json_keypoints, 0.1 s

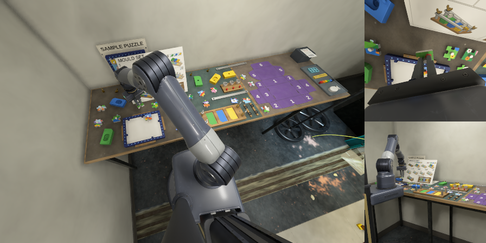R 539 354 85, 0 -1 -100, 60 -80 1, 10. Base. Camera 25 145 732, 46 -7 -89, -15 -99 0
{"arm": {"points": [539.2, 355.4, 205.3, 529.7, 366.3, 85.2, 548.0, 342.0, 85.5]}, "base": [0.0, 0.0, 0.000]}

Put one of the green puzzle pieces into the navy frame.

{"arm": {"points": [515.1, 363.8, 205.6, 504.0, 370.2, 85.5, 525.3, 354.8, 85.6]}}
